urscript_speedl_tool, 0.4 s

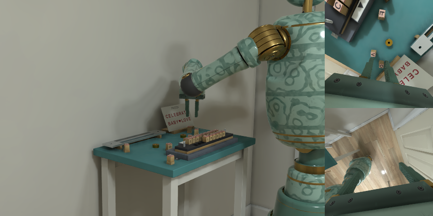R 728 96 2038, 0 100 0, 78 0 62, 110. L 137 339 1795, 1 100 -1, -96 1 28, 30. Base. Camera 438, 0 17 99, 100 -1 0

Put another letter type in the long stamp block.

speedl(in_tool([0.000, 0.000, 0.000, 0.00, 0.00, 0.00]), a=5) # right
rq_move(0) # right
speedl(in_tool([-0.091, 0.040, 0.091, -0.01, 0.01, -0.17]), a=5) # left
rq_move(186) # left
set_base([0.000, 0.000, 0.000])
